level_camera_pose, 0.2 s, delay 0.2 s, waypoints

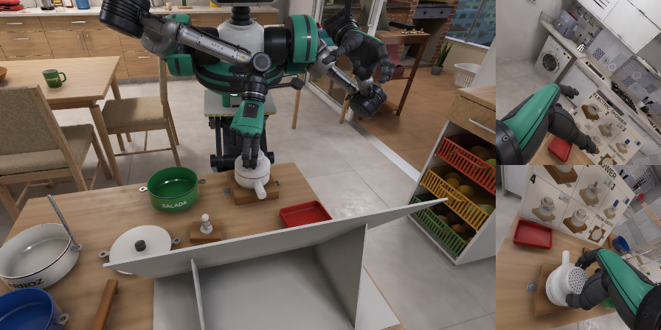R 20 397 587, -1 100 1, -20 1 -98, 59, tips 15 10 124, 24 84 125, 6 83 125, -10 40 66, -21 40 59. L 224 166 580, -52 29 -80, -85 -8 52, 96, tips 15 12 123, 24 -105 124, 6 -106 125, -10 -41 67, -21 -39 60. Base. Camera 508, 1 59 81, 100 -2 0
R505599397499600501480501402059t500500500i500500500m500500500r500500500l500500500 L556542395448529420415492552096t500500500i500500500m500500500r500500500l500500500 B500500500

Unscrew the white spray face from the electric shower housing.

R505599397498600502414499449037t501521497i499489499m500489498r500500497l500500497
